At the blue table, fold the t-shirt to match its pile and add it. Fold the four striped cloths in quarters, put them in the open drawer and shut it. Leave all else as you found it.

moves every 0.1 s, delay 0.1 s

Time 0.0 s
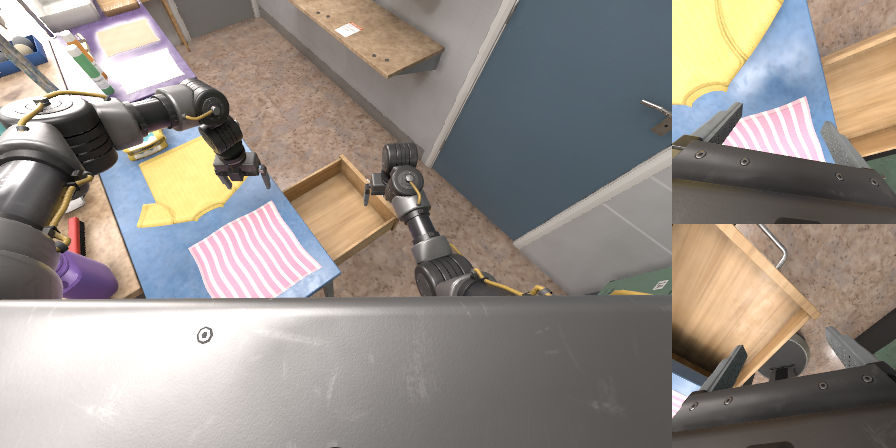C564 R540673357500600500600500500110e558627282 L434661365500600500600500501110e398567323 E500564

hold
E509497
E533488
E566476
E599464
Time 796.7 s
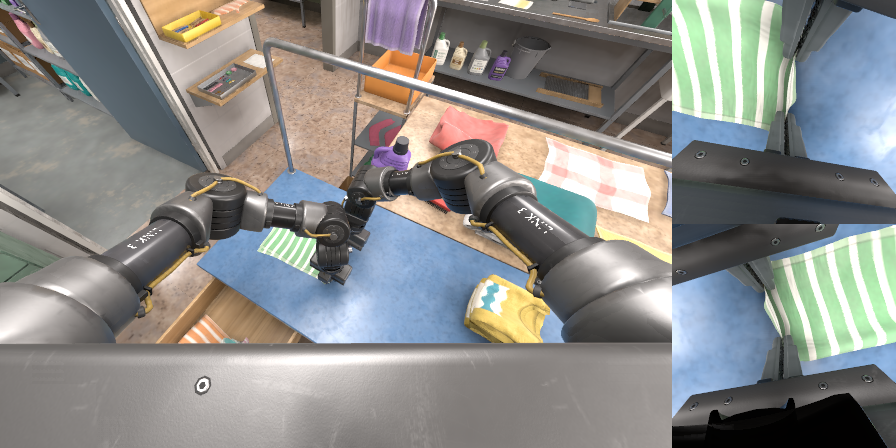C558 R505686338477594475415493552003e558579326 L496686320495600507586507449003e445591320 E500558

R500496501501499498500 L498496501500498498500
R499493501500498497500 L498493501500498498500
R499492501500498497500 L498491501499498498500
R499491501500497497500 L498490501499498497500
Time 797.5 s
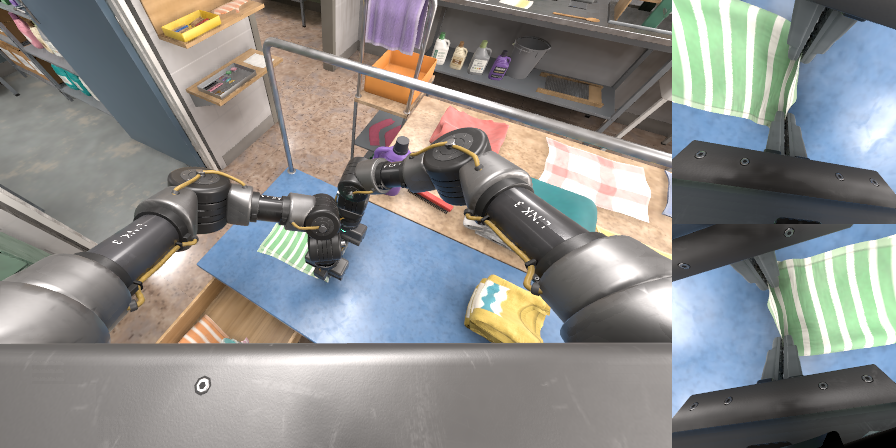C558 R504680339485595474412499547003e554574327 L495680321502600506589502454003e439589322 E500558

R499494501500498498500 L499494500500498498500
hold
L499499500
hold
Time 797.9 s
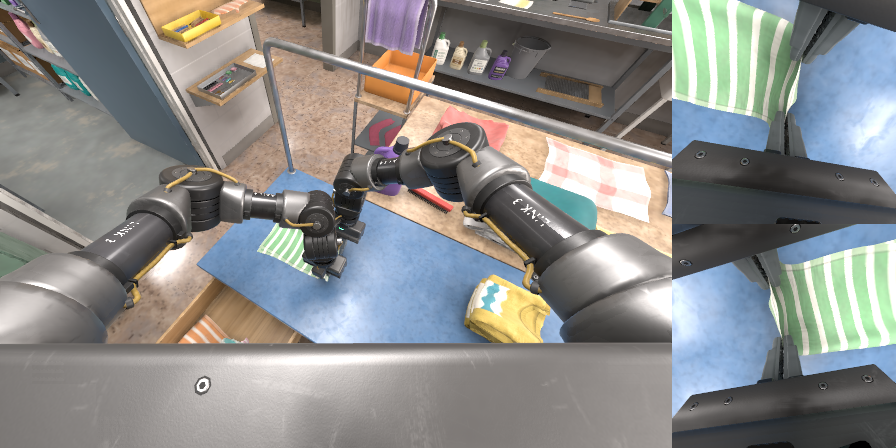C558 R504678339487596474411500545003e552572328 L495678321504600506590499456003e436588322 E500558

L500500500
hold
hold
R499498500 L499498500
R498495500 L498496500500501500500
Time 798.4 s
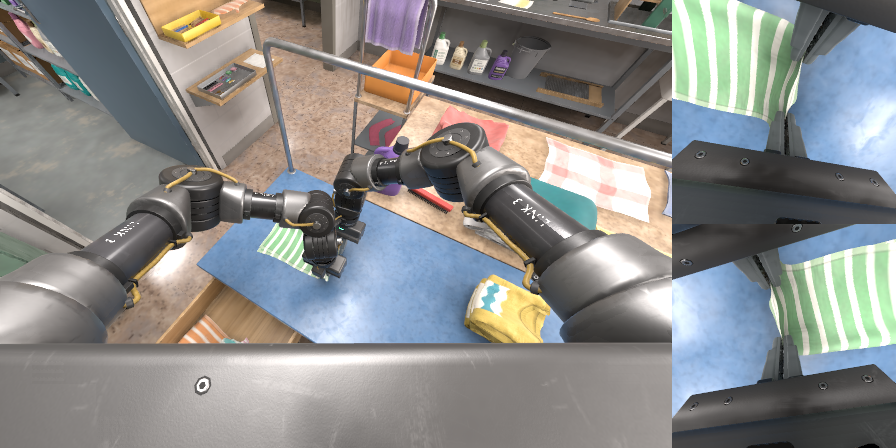C558 R504678339487596474411500545003e552572327 L495678321504600506590500456003e435588322 E500558

R498493500501500500500 L498493501
R498493500 L497492501
R498493500 L498492501501501500500
R497492501501501499500 L498493500
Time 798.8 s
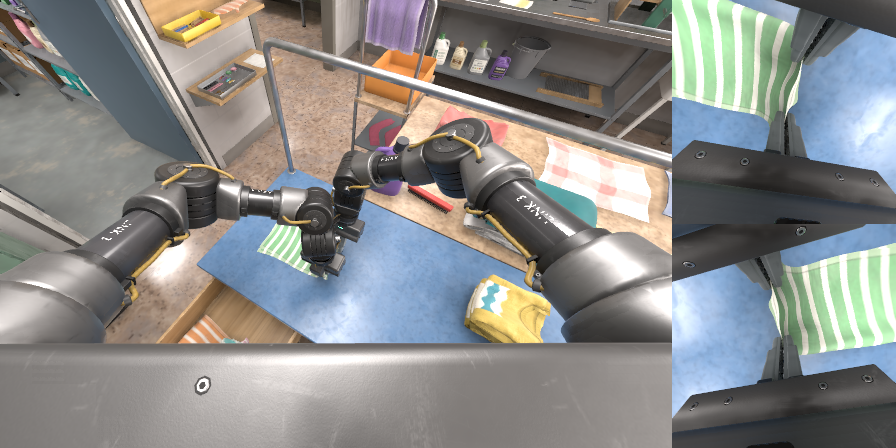C558 R503676339487596475411500545003e553570328 L493676321504600506589500455003e434587323 E500558

R497493501 L498493500
R497495500 L498494500
R499497500
hold
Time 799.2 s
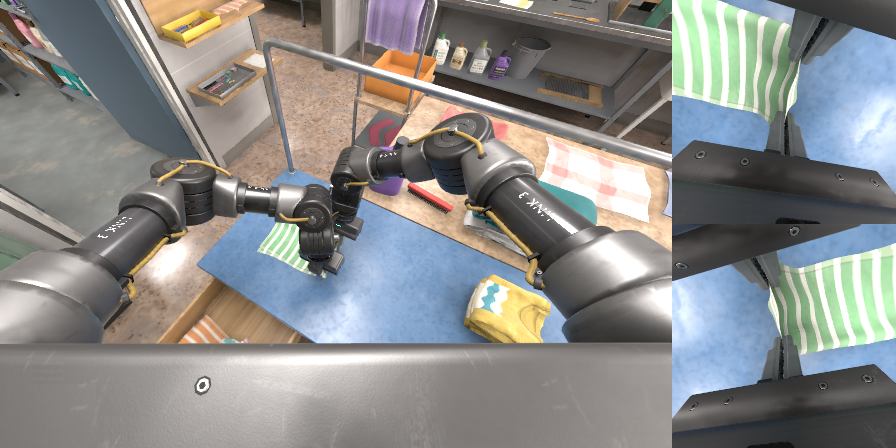C558 R502673339488596476411500546003e553569329 L493673321504600507589500454003e434585324 E500558

L500500500
hold
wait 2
R497495500500501500500 L497495501501502500500e498491504
R495490501501502500500 L494490502e495484507
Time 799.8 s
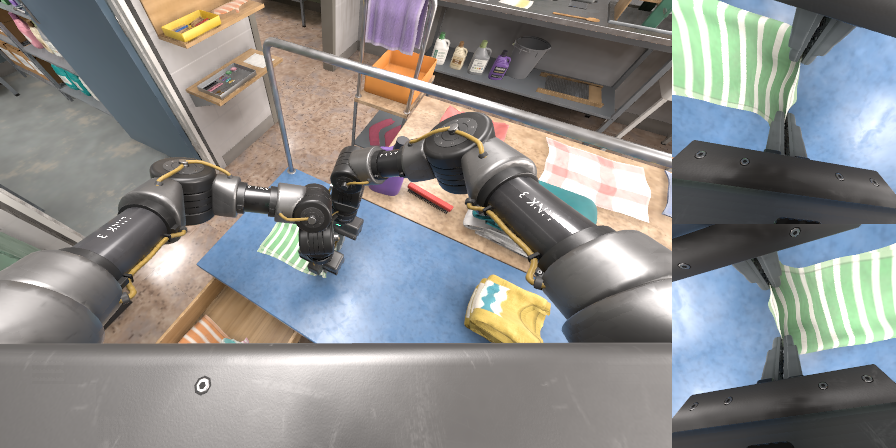C558 R502673339488596476411500546003e553568329 L493673321504600507589500454003e433585324 E500558

R494486502501502500500 L493486503501503499500e493480508
R494486501501503500500 L492486502500503499500e491482507
R493485501501503499500 L491485502500503499500
R493485501501503499500 L491484502501503500500
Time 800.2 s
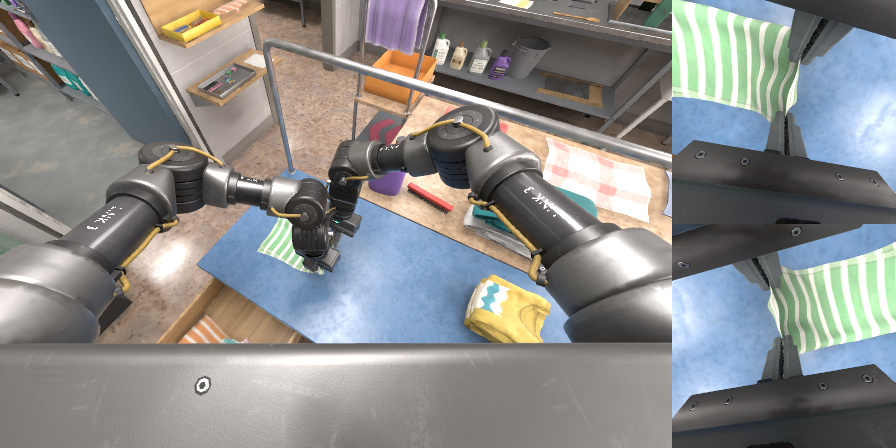C558 R500668340487596477413500549003e553565330 L490668322505600509587500451003e431578326 E500558

R493483501501503499500 L491483502501504500500
R493483501501504500500 L492483502501504499500e491481505
R494483500501504500500 L492482502501504499500e492476506
R495482500501504499500 L492481502501504499500e492476505
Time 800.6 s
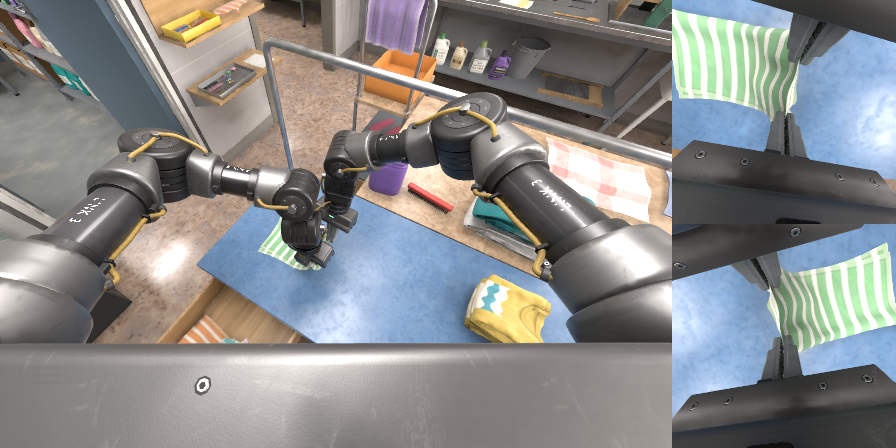C558 R497661340487597479415500553003e553561330 L487662323506599509584500446003e427572328 E500558

R496481499501504499500 L492481500501504499500
R496480497501504499500 L494481499501504499500
R498480497501505500500 L495480499501506500500
R500480496500507500500 L496479498501507500500e496477504
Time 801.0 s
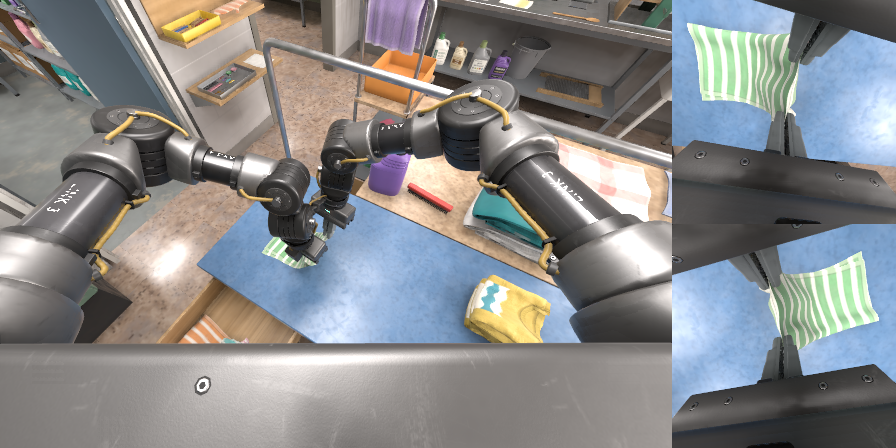C558 R495654340486597482419500558003e554556331 L483654324508599511581500442003e423564330 E500558

R501480495500508500500 L496479498500508500500e497471504
R501479494500508499500 L496479497500508500500e496473503
R500479494500508499500 L496479497500508500500e493478502
R499479493500508500500 L495479497500508500500e491482501
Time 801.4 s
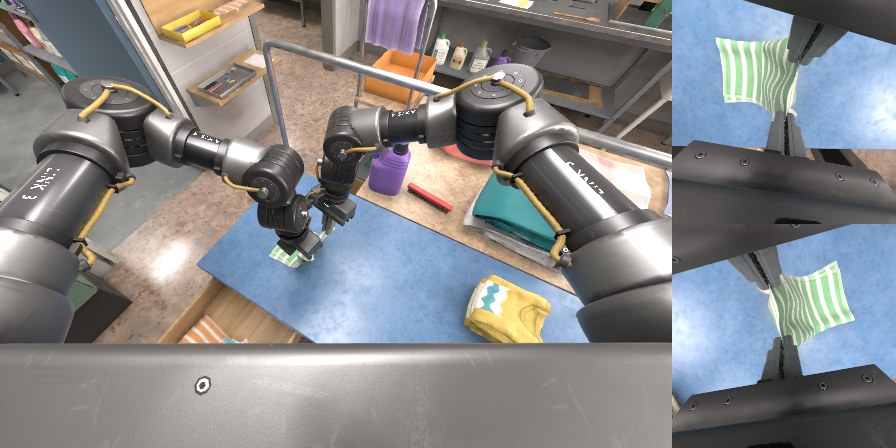C558 R495645338485598484425499566003e558552332 L482645323510599511574500433003e421554331 E500558

R499479493500509500500 L494479498500509500500e490482500
R500479493500509499500 L495479498500509500500e490482500
R500479493500509499500 L496479497500509500500e491482498
R500480493500508500500 L496479498500509500500
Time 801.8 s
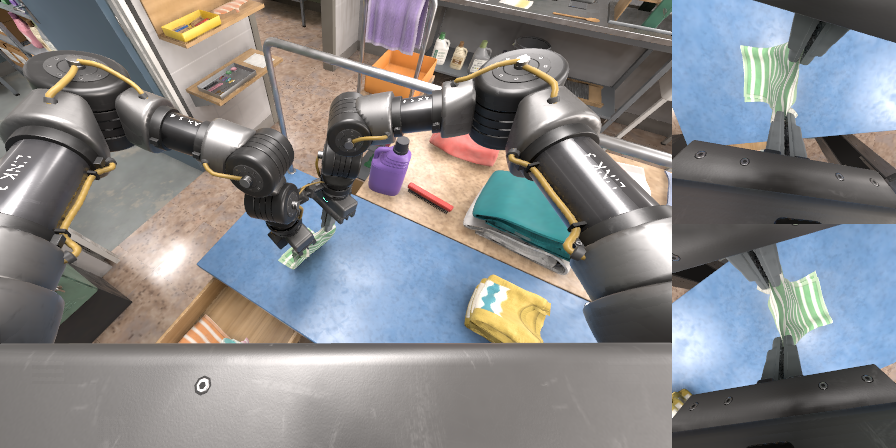C558 R495637335483598486434500575003e562547333 L480637322511599510566500425003e418547331 E500558

R499481493500508500500 L495480498500509499500
R500481493500509499500 L495481498500508499500
R500481493500509499500 L496482498500508500500
R500483493500509500500 L497482498500509500500
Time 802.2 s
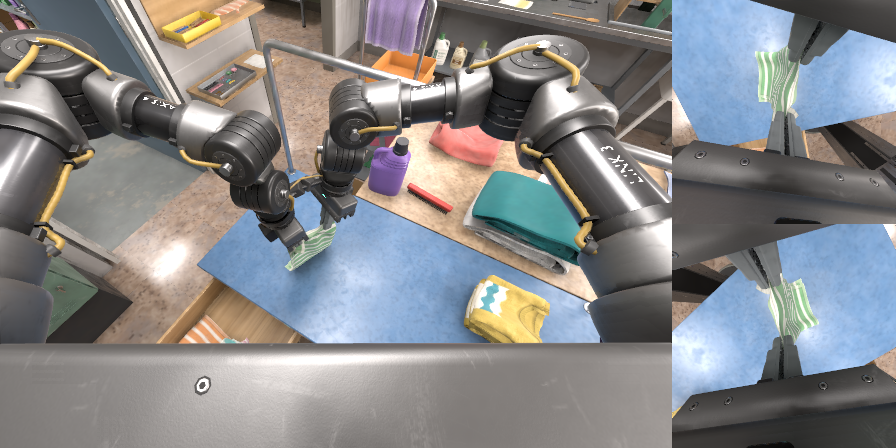C558 R494629332482598488444500583003e564543333 L478629321513599509556500417003e413541330 E500558

R502484492500509500500e505488499 L499483497500510500500
R504484491500509499500 L500483497500509500500
R505484490500509499500 L501484496500509500500
R505484490500509499500 L503484495501509499500
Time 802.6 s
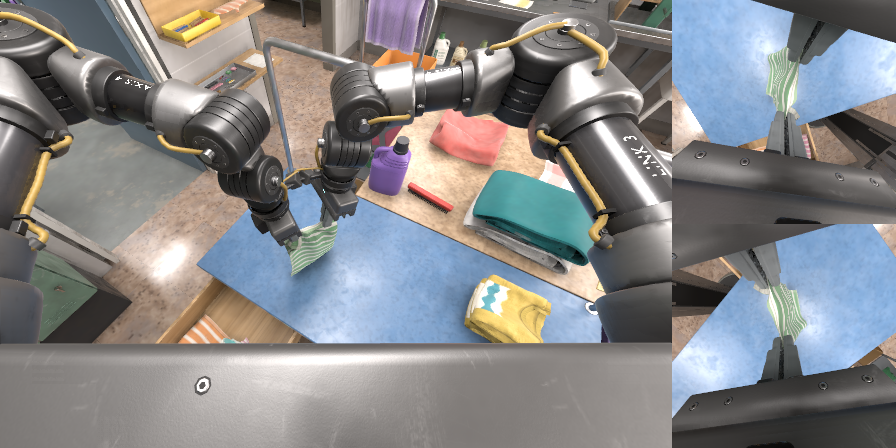C558 R495621329481598491455500589003e567538332 L477621320514599507545500410003e411534329 E500558

R506486489500509500500 L504487494500509499500
R508487489500508500500 L505487494500508500500
R509488489500508500500 L506487494500508500500
R509488489500508499500e506484498 L507487494500508500500
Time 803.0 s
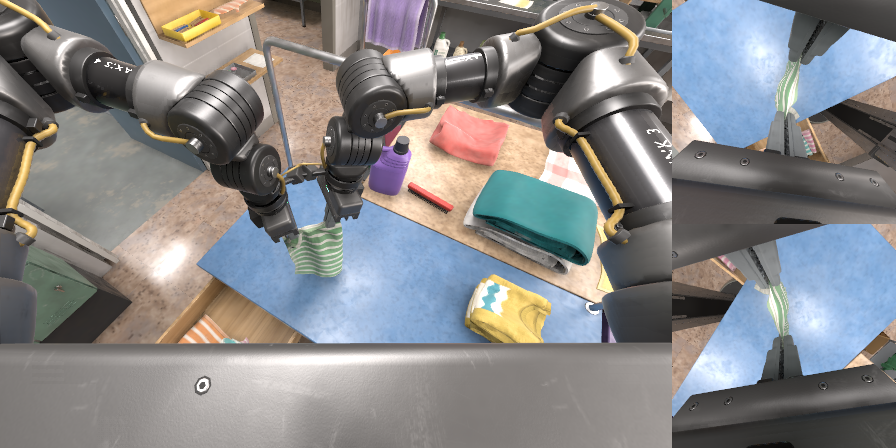C558 R498615325480598494467499594003e571534332 L479615318516599505533500406003e412530328 E500558

R509489489500507499500e505479497 L507489494500508500500
R508489489500507499500e505481497 L506489494500507500500
R508491489500507500500e505489497 L506490494500507499500
R508491490500506500500 L507491495500506499500
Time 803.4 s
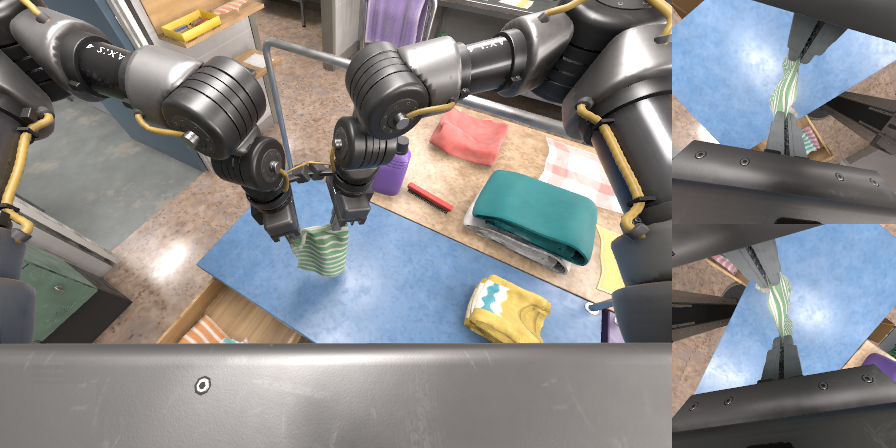C558 R501611320481598496477499597003e573528331 L481611316516599504522500403003e414526328 E500558

R508492491499506499500 L507492495500506500500
R507493493499505499500 L506493495500505500500
R504496495500503500500 L503495497500503500500
hold
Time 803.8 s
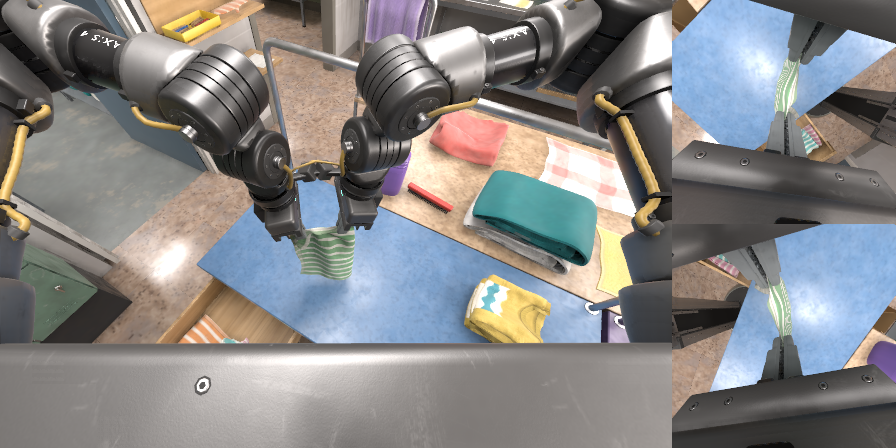C558 R504607317481598497485500599003e575525330 L484607314517598503514500401003e416523328 E500558

hold
hold
L500500500
R501500500
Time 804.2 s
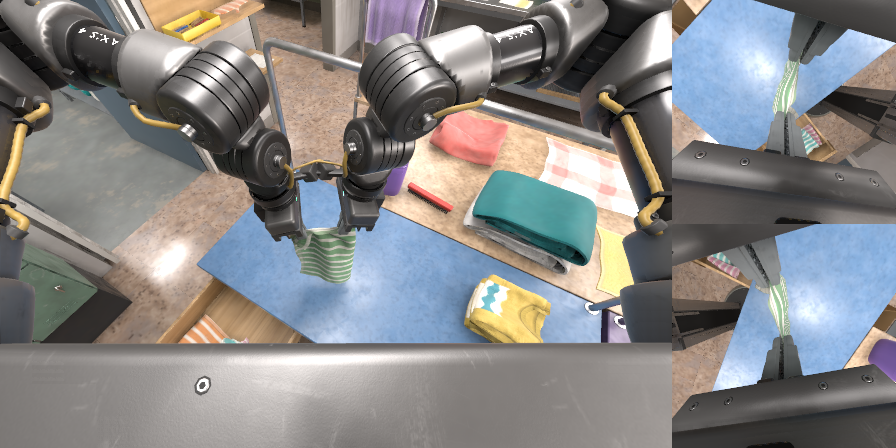C558 R504607316480598498486500599003e576525330 L484607313517598502513500401003e416523328 E500558

hold
hold
hold
hold
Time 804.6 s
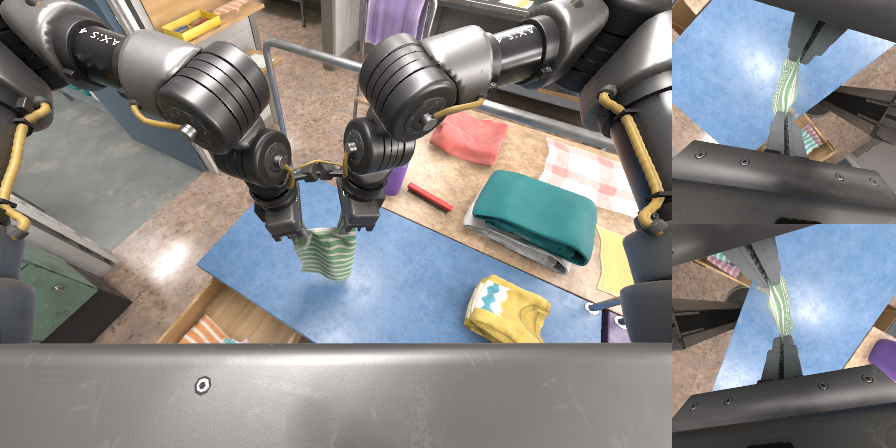C558 R504607316480598498486500599003e576525330 L484607313517598502513500401003e416523328 E500558

hold
hold
hold
hold
